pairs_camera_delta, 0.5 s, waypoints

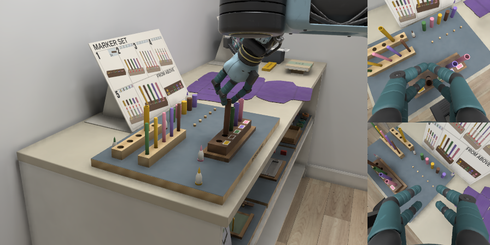R 182 -247 1194, -53 83 14, -32 -36 88, 27, tips 19 -22 131, 19 22 131, -19 22 131, -19 -22 131. L 110 -72 953, -32 60 73, 83 -19 52, 0, tips 19 4 130, 19 -9 130, -19 -13 131, -19 15 131. Base. Camera 456, 3 -93 -37

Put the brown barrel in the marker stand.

R: position x=+0 y=+0 z=+0 rotation rx=+0.1 ry=+0.0 rz=+0.0 thumb thumb_x=+0 thumb_y=+0 thumb_z=+0 index index_x=+0 index_y=+0 index_z=+0 middle middle_x=+0 middle_y=+0 middle_z=+0 ring ring_x=+0 ring_y=+0 ring_z=+0 | L: position x=-2 y=+9 z=+6 rotation rx=+0.1 ry=+0.0 rz=+0.1 thumb thumb_x=+0 thumb_y=-2 thumb_z=-1 index index_x=+0 index_y=+3 index_z=-1 middle middle_x=+0 middle_y=+5 middle_z=-2 ring ring_x=+0 ring_y=-5 ring_z=-1 | base forward=+0 left=+0 turn_left=+0.0
